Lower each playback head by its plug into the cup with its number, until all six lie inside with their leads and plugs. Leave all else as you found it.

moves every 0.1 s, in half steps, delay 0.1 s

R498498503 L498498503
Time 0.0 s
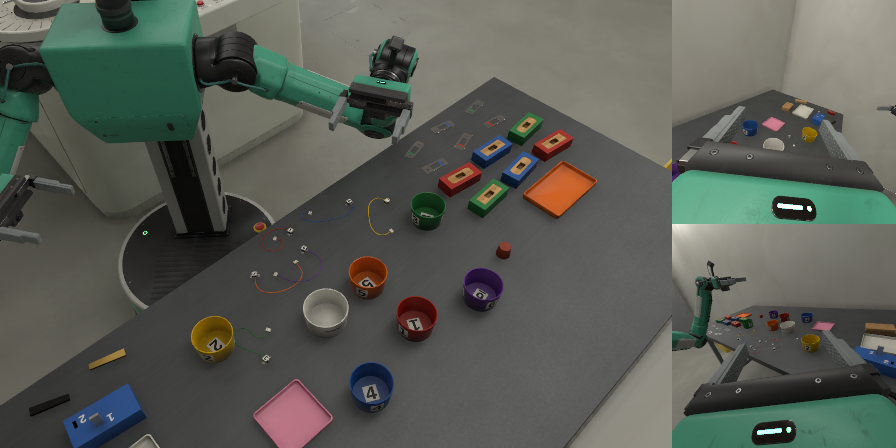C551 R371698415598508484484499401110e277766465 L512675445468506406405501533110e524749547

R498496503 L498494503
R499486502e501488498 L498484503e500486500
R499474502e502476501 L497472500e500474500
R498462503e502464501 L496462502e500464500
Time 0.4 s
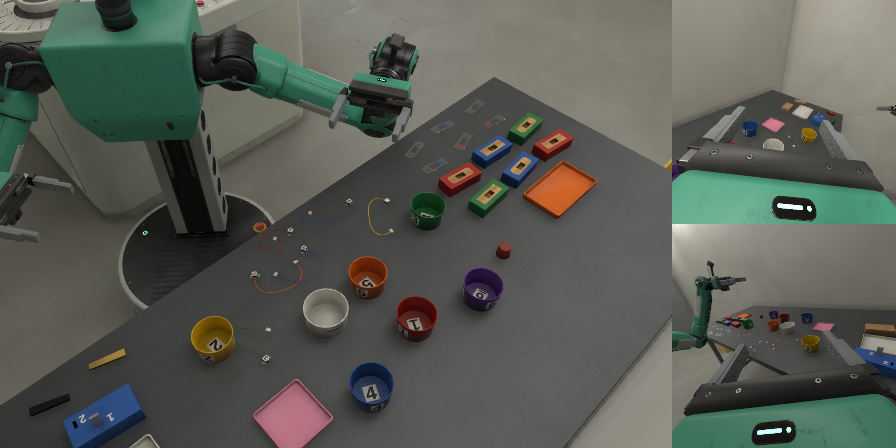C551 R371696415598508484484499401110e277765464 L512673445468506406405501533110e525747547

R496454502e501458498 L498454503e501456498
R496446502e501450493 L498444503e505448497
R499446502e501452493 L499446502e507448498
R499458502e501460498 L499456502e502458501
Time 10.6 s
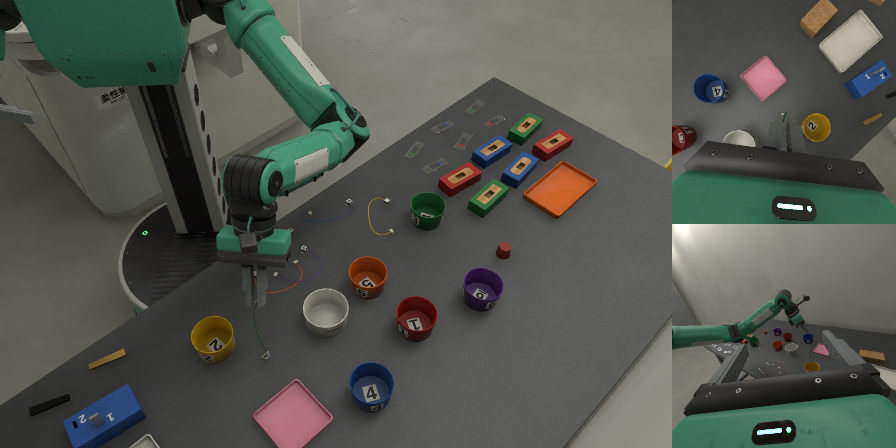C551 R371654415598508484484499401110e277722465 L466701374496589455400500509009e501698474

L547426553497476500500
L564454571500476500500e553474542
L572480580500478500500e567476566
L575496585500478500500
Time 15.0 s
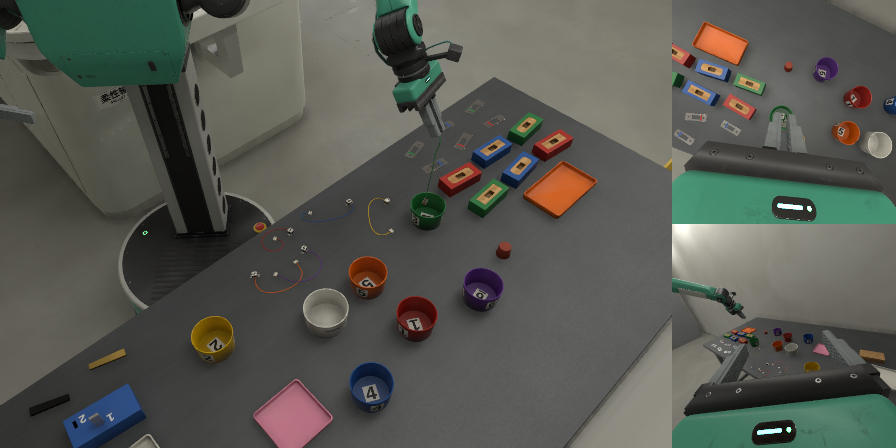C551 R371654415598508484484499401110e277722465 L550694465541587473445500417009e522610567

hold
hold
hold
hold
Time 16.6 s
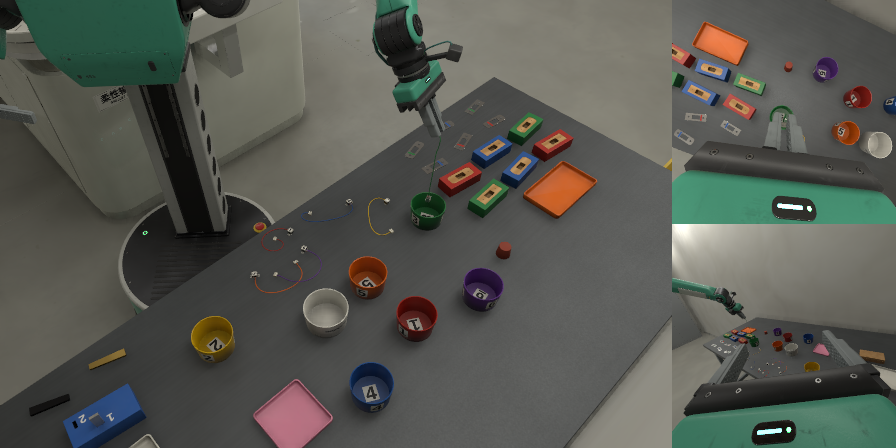C551 R371654415598508484484499401110e277722465 L550694465541587473445500417009e522610567

hold
hold
hold
hold
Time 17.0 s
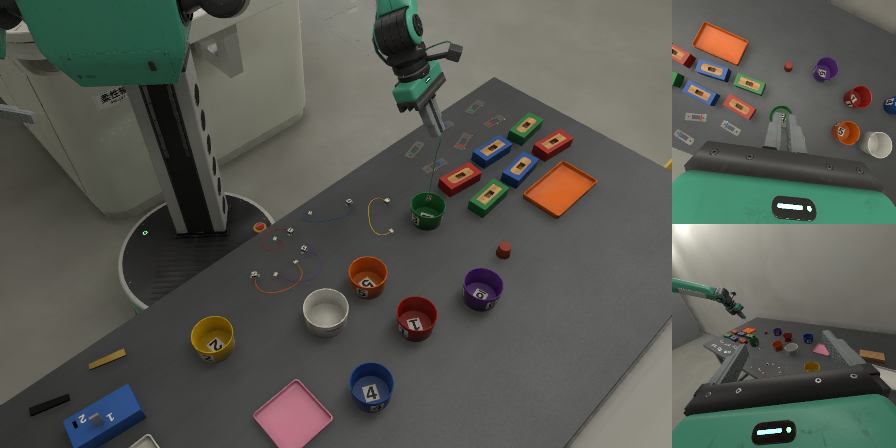C551 R371654415598508484484499401110e277722465 L550694465541587473445500417009e522610567

hold
L506508499500498500500
L514522498
L525540497
L531554496
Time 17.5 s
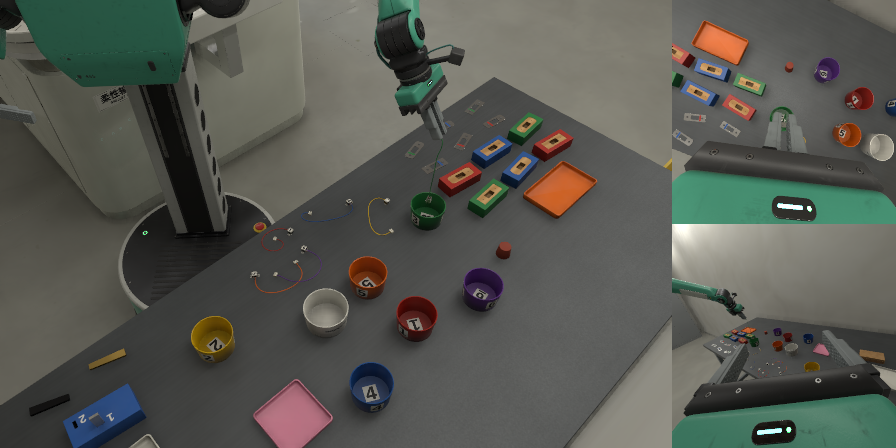C551 R371654415598508484484499401110e277722465 L551697465541587473445500416009e523611566

L521560499
L502558501
L469548501
L440536498
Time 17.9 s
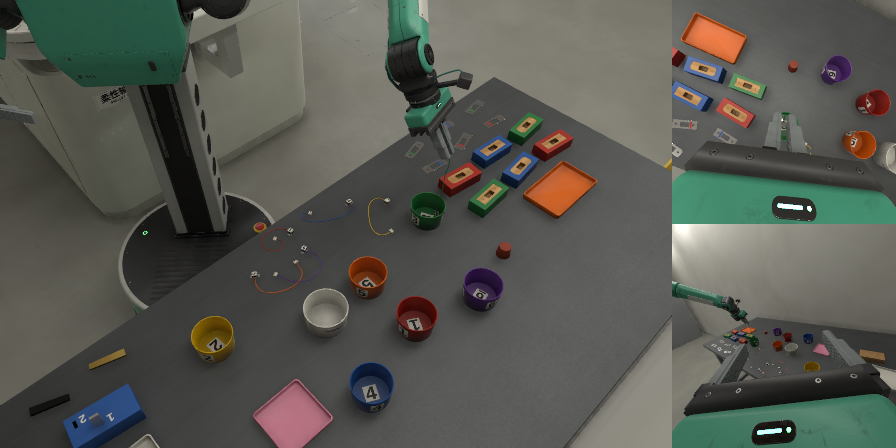C551 R372654415598508484484499401110e277722465 L556710464541587473445500416009e527617562

L429528502
L428526507
L429526515
L431526522
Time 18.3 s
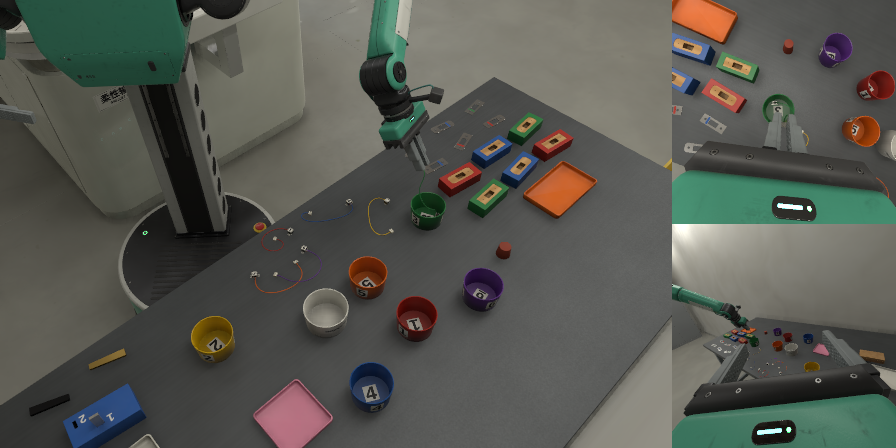C551 R371654415598508484484499401110e277722465 L542717464541587473445500416009e529621559

L435526530
L443530536
L464536535
L488540528
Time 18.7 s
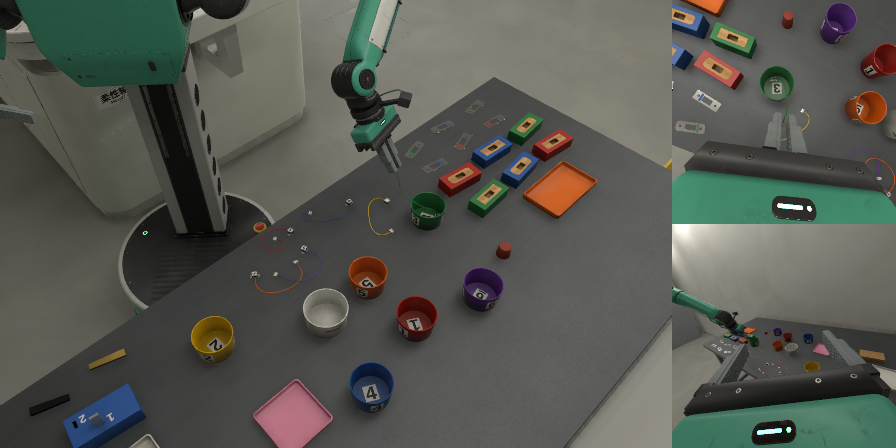C551 R371654415598508484484499401110e277722465 L529724470541587473445500416009e530623559

L520536503
L547530479
L559528468
L559526468
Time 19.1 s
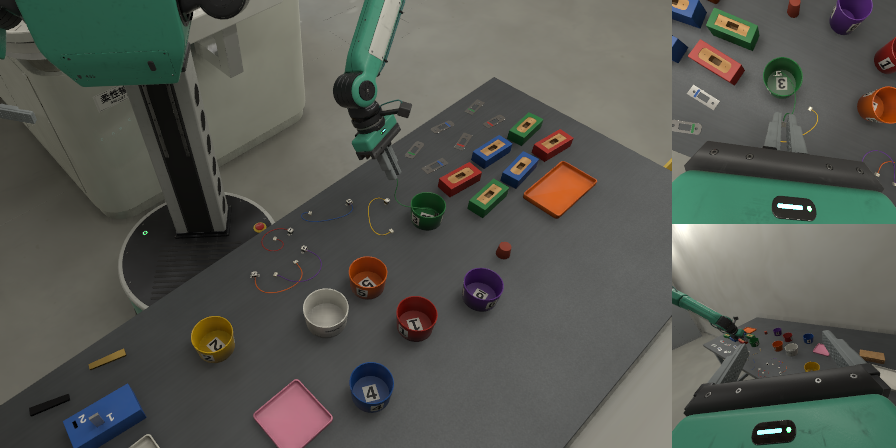C551 R371654415598508484484499401110e277722465 L532732471541587473446500416009e531627557

L559526470
L558528472
L554534477
L548540482
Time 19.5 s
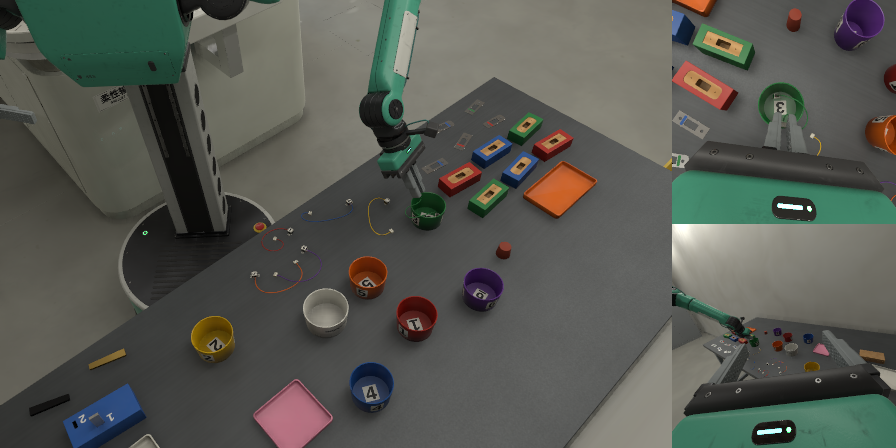C551 R371654415598508484484499401110e277722465 L546739463541587474446500416009e534634553

L527542491
L508540499
L499528502
L496516502500502500500
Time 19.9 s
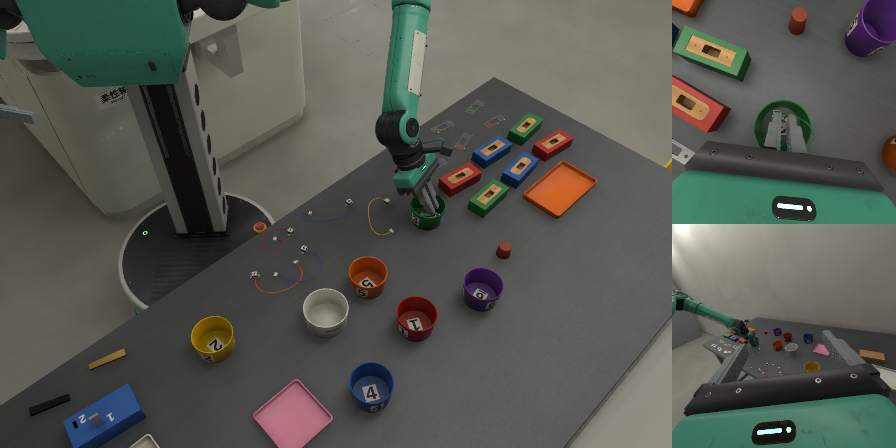C551 R371654415598508484484499401110e277722465 L553748461541587474446500416009e536642549

hold
hold
L499498502
hold
hold
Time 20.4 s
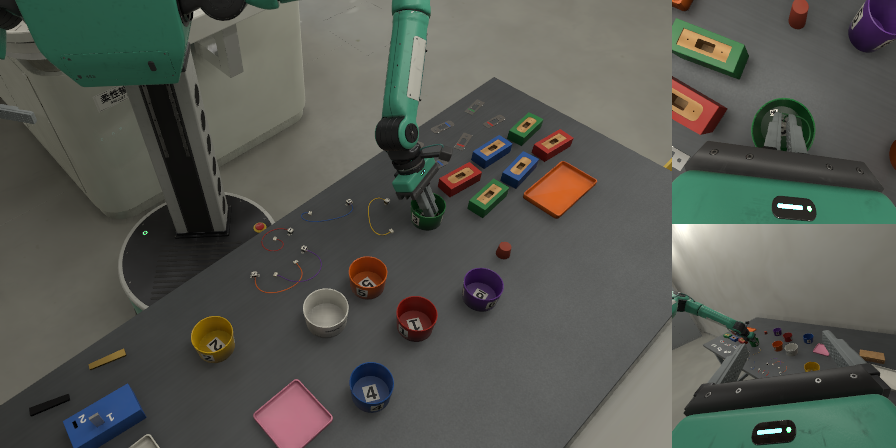C551 R371654415598508484484499401110e277722465 L552751460541587473445500416009e536643548

hold
L498496503500500500510
L498496503500500500508
hold
L499498502
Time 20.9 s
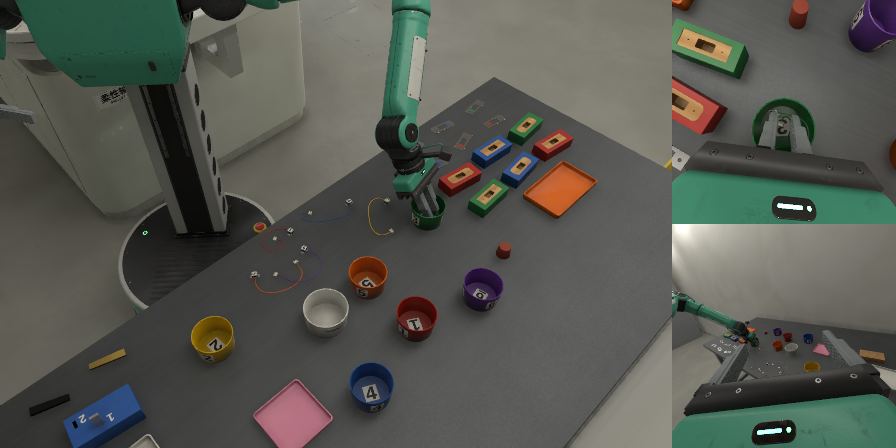C551 R371654415598508484484499401110e277722465 L552751461540587473445500416017e536643548

L493486505
L482462513
L468438521498500499503
L459420526
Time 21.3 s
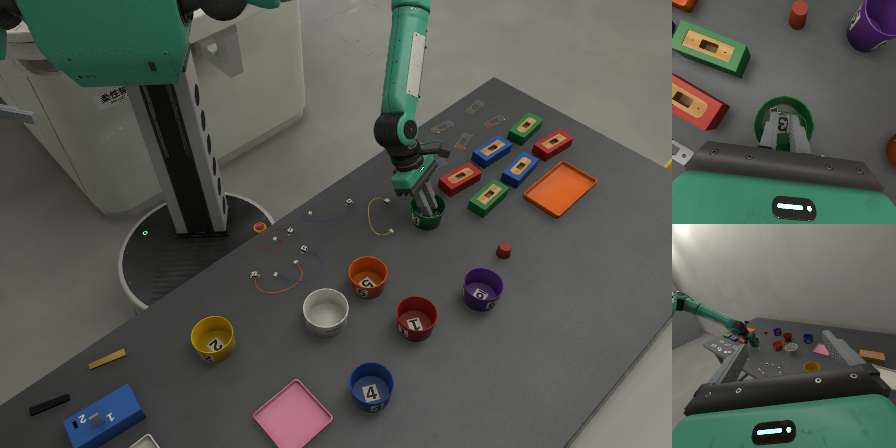C551 R372654415598508484484499401110e277722465 L551747462541587473445500416017e536640550

L452422531500500500506
L450440534
L459464526
L480484512
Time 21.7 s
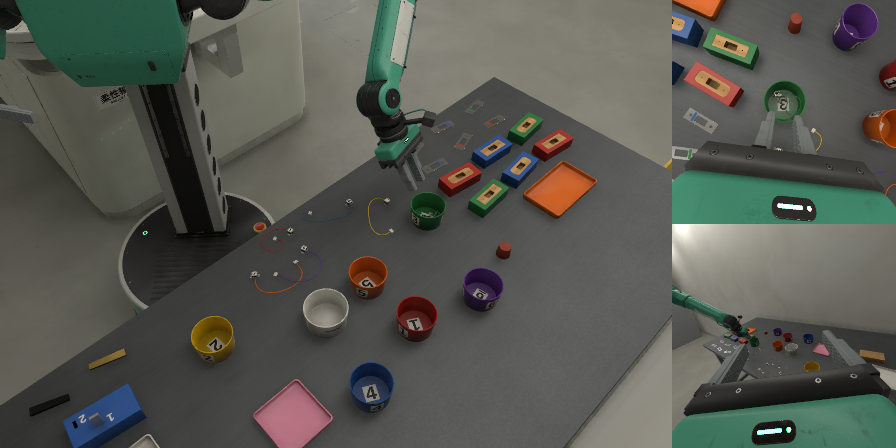C551 R371654415598508484484499401110e277722465 L541732468541587473445500417026e532627556

hold
hold
hold
hold
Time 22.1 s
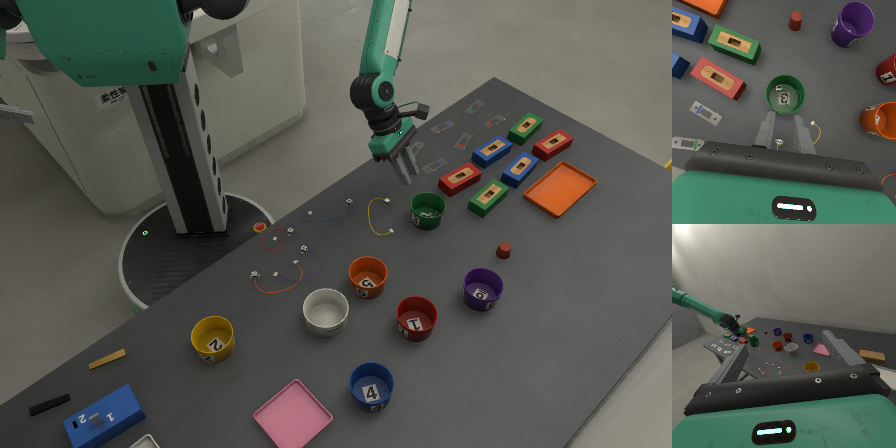C551 R372654415598508484484499401110e277722465 L539731469541587473445500417026e531625557

hold
hold
hold
hold
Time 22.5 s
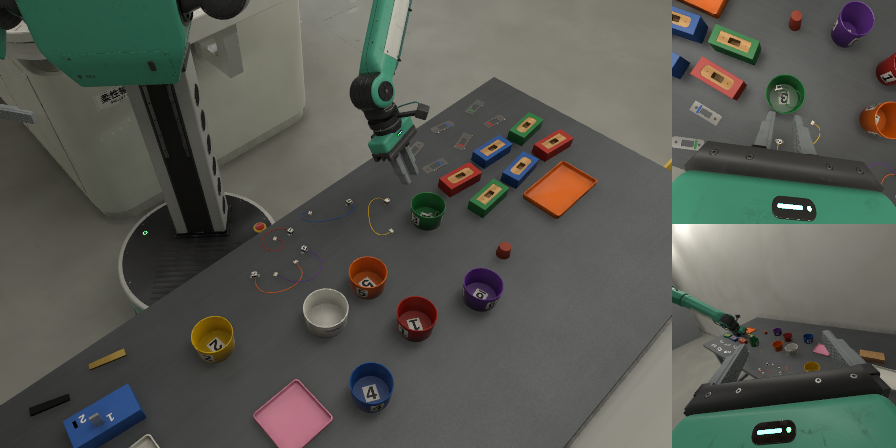C551 R371654415598508484484499401110e277722465 L539731469541587473445500417026e531625557

L479498501500496500500e503506490
L456500501502490501500
L426502497500488503500
L404502495500486503500
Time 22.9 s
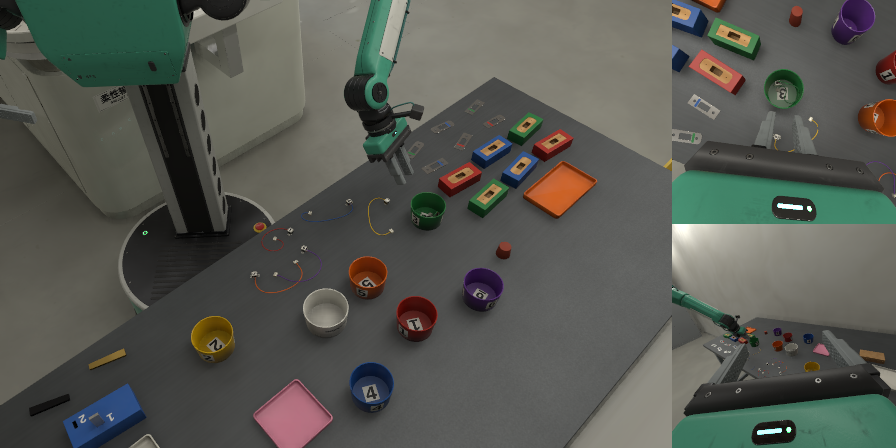C551 R371654415598508484484499401110e277722465 L533731469541588476449500414026e532628555

L393504497502484501500
L391506495502484501500
L391506495500486503500
L394510495500486503500
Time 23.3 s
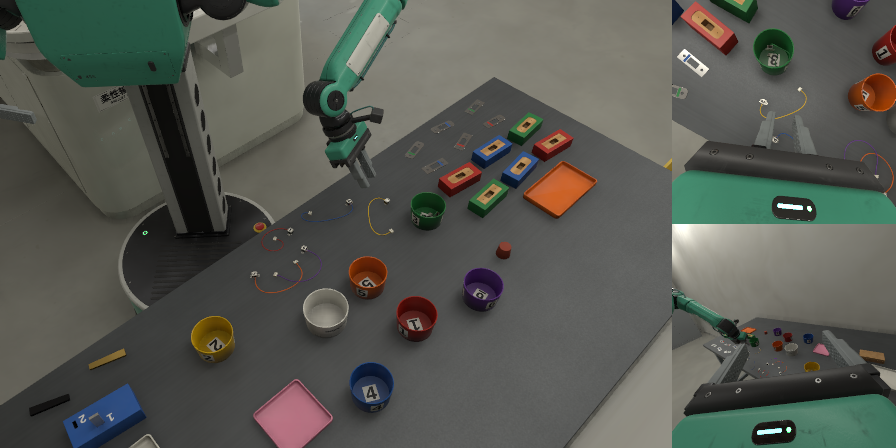C551 R371654415598508484484499401110e277722465 L513732468542589480458500409026e536641549

L398526496500484503500
L406542497500484503500
L424554499502486504500
L443558501503486502500
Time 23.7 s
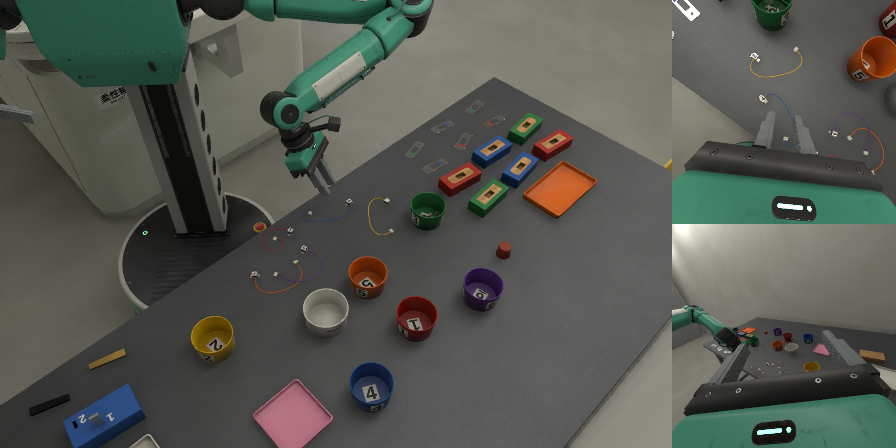C551 R371654415598508484484499401110e277722465 L491738467542590485469499405026e536669536

L465546503502488501500
L480530502
L493512502500498500500
hold
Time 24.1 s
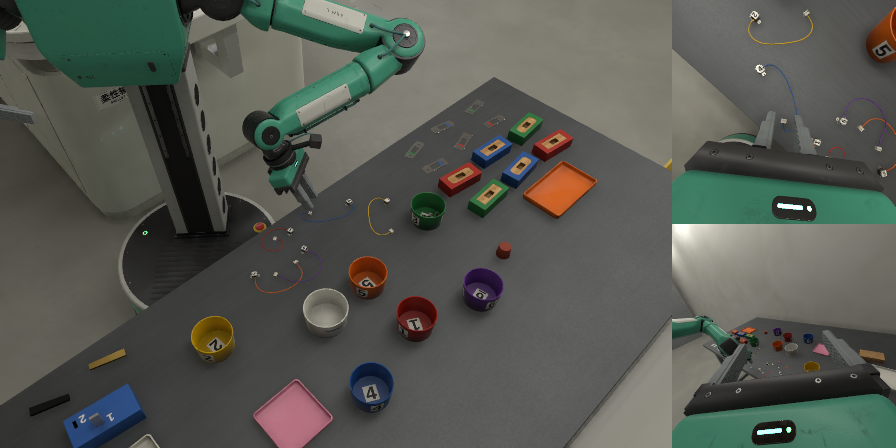C551 R371654415598508484484499401110e277722465 L482748467541591490476500403026e533685530

L499498502
hold
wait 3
L502498501
hold
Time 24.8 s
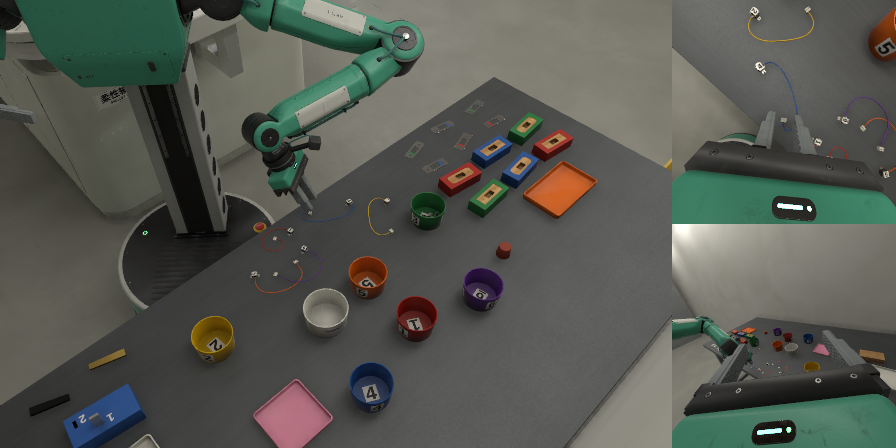C551 R371654415598508484484499401110e277722465 L483748467541591490477500403026e533685530

hold
hold
L500512500500500500489
L501526498497502500500
L501528498
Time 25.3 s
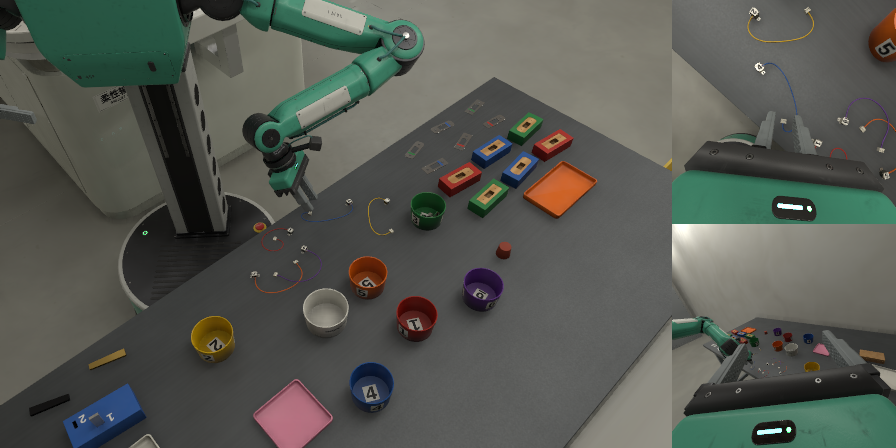C551 R371654415598508484484499401110e277722465 L483749467541591491477500403018e533685530

L501522498500502500500
L500514500
L497506500
hold
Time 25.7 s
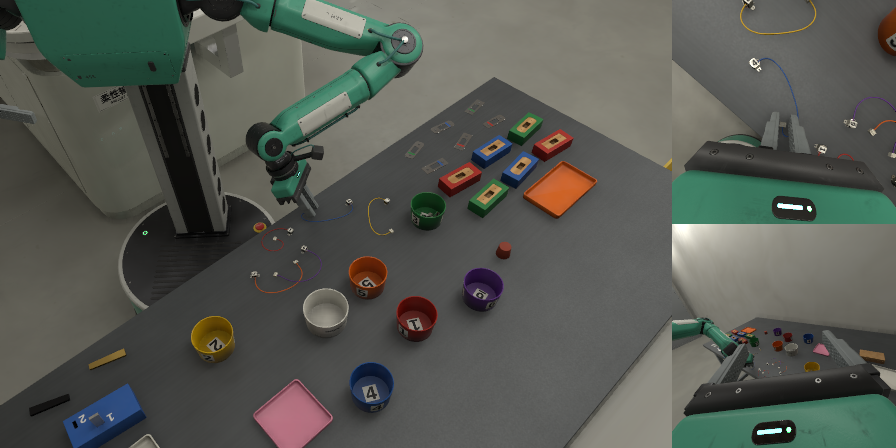C551 R371654415598508484484499401110e277722465 L484755466541591490475500403015e532687530

hold
L499498502500500500485
hold
hold
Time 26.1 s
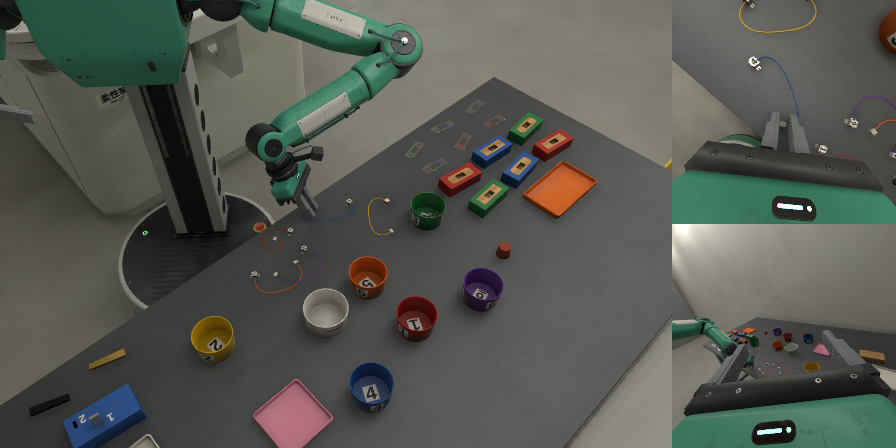C551 R371654415598508484484499401110e277722465 L483755466541591490475500403009e532687530

hold
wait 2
L500478503
L505454504
L517428508
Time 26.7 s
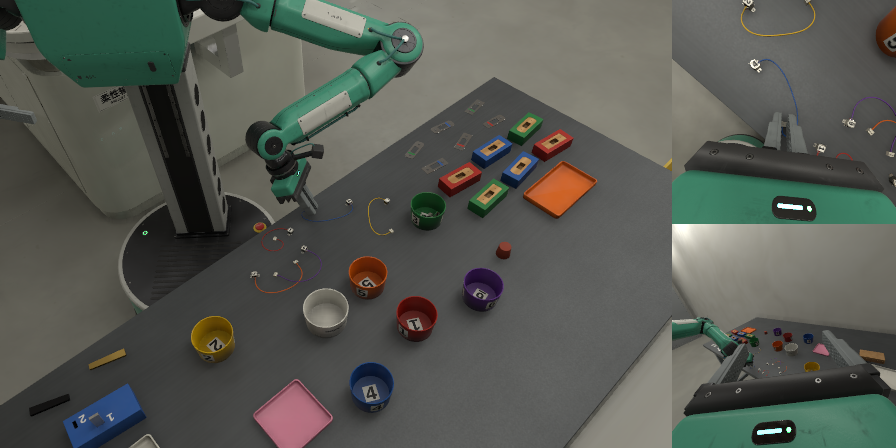C551 R371654415598508484484499401110e277722465 L484751466541591489475500403009e533685531

L533408513
L549404519498504499500
L558408520498508499500
L561410523500512497500
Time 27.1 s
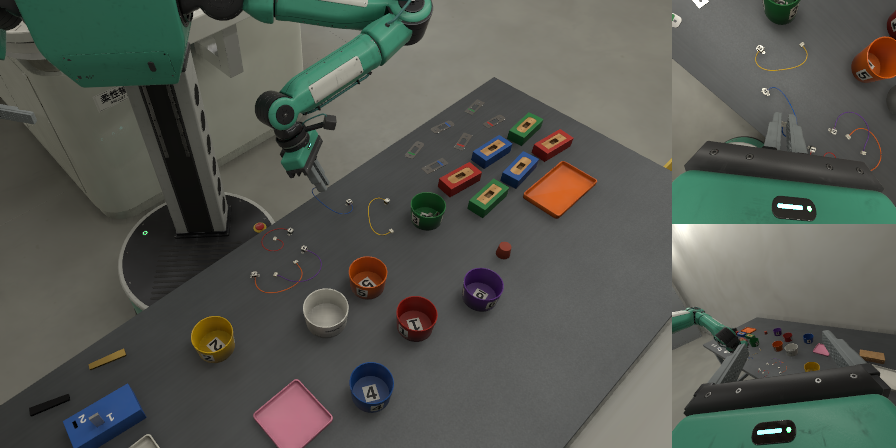C551 R371654415598508484484499401110e277722465 L494731469541590487472499404009e537661540

L561410520500514497500
L554404512498514499500e479372575
L543398504498514499500
L526396490497516498500
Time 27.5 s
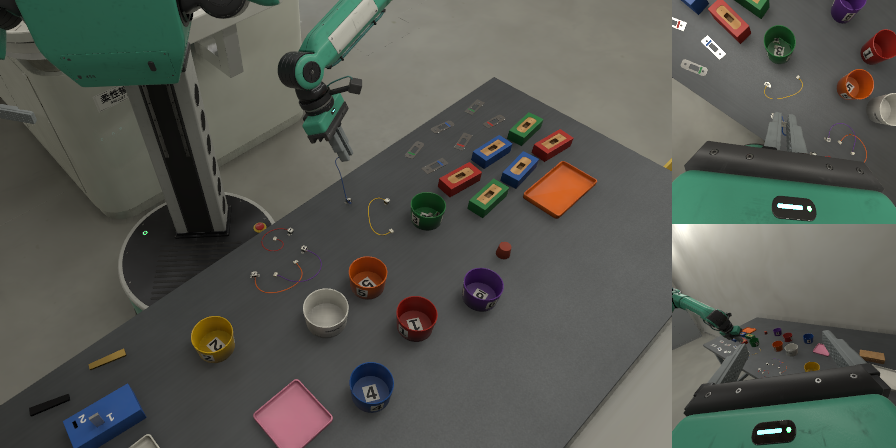C551 R371654415598508484484499401110e277722465 L506710472541590482462499408009e533633556

L514398473497516498500
L508414445500516497500
L505436420500516497500
L506466400498516496500
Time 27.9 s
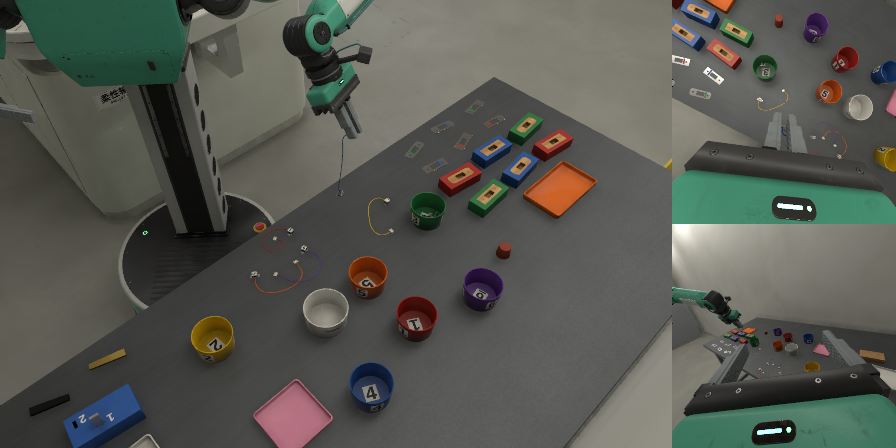C551 R371654416598508484484499401110e277722465 L508693463540589476452498413009e532631558

L507488391497516495500
L506500390497516498500
L505504391497516498500e485652378
L503504390497514495500e474612385
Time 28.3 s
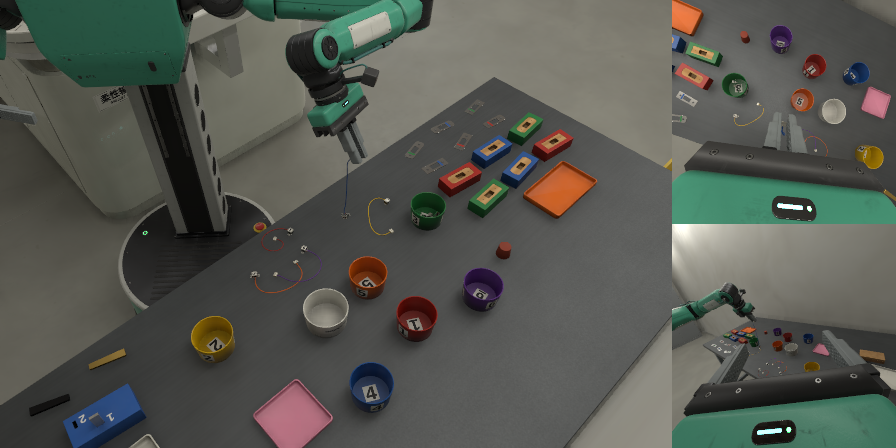C551 R372654415598508484484499401110e277722465 L510690440537588470441497419009e537662536

L501502389497514495500
L501504389497516495500
L503506390497516495500
L503504390497516498500
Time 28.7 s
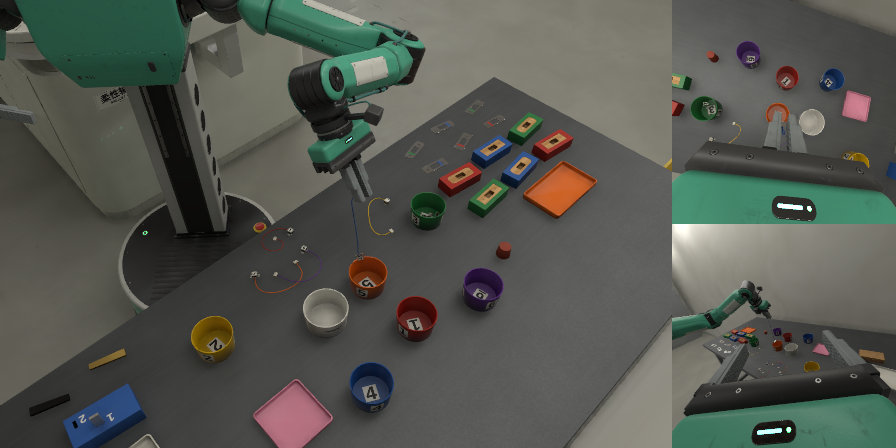C551 R371654415598508484484499401110e277722465 L511691416535587465432498427009e531680514

L504504388497516498500
L504504388495516496500
L503504390497516495500
L503504390497516495500
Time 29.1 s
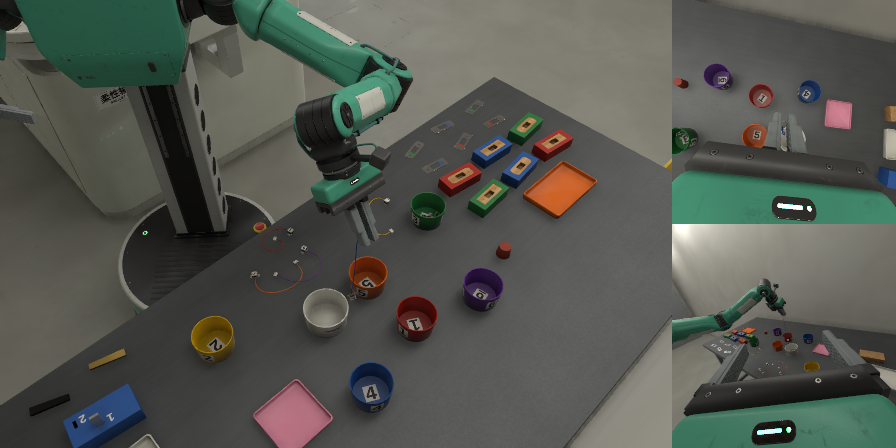C551 R371654415598508484484499401110e277722465 L513692391532586459424498436009e523685496

L503504390495516496500
L502504397497516498500
L501502406497516498500
L501502419497516495500
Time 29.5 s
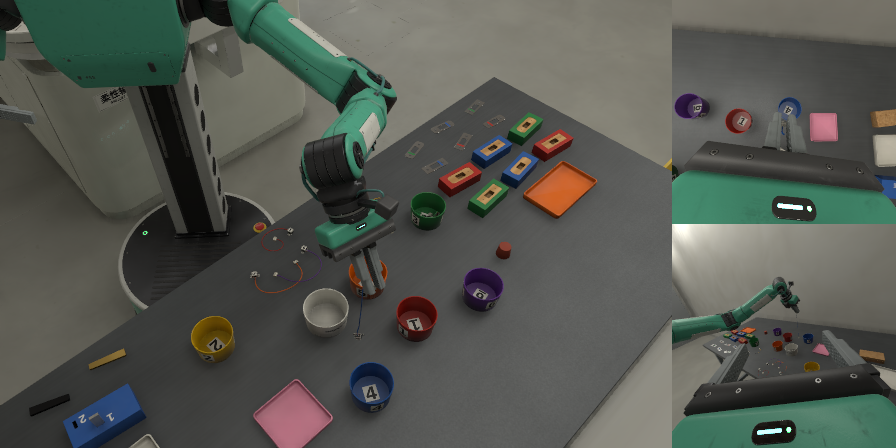C551 R371654415598508484484499401110e277722465 L514693366527585454415498447009e511682477

L499502433497516495500
L498502448497516498500
L498500458497516498500
L497502472498512496500
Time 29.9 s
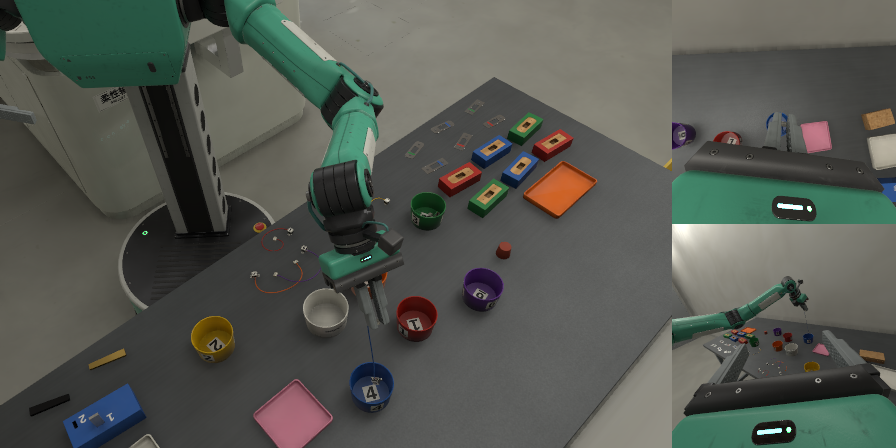C551 R371654415598508484484499401110e277722465 L515693354523583450410499456009e507680471

L497500485
L497500495498502499500
L497498500
hold
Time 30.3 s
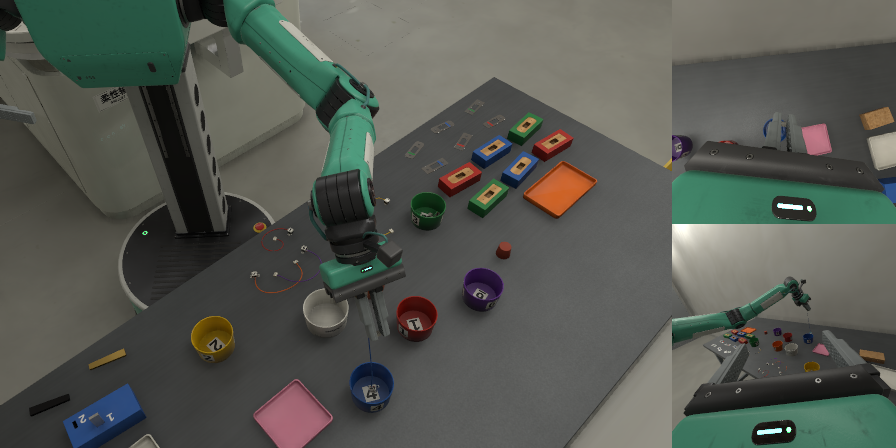C551 R371654415598508484484499401110e277722465 L515694351522582448408500460009e504679468

hold
hold
hold
L498498503
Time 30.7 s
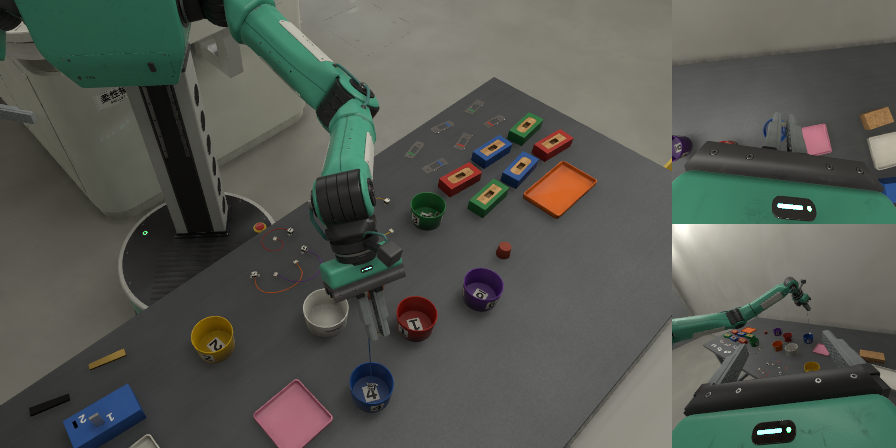C551 R371654415598508484484499401110e277722465 L515694351522582448408500460009e504679468

hold
L498498503
hold
hold
